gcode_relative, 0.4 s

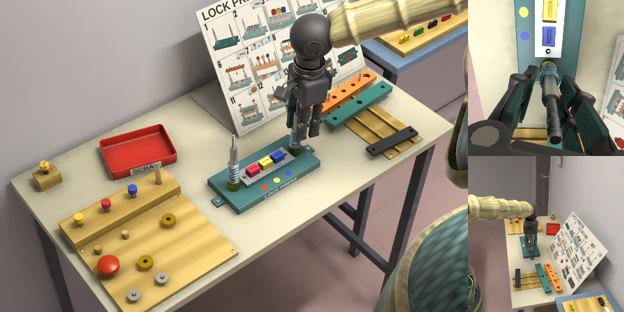R 691 -279 98, 1 0 -100, 97 -25 1, 33. Base. Camera -97 509 1117, 56 -43 -71, -61 -79 0

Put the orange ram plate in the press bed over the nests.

G91 G1 X-4.3 Y-29.0 Z16.0 A-0.3 B0.2 C2.9 S41.9
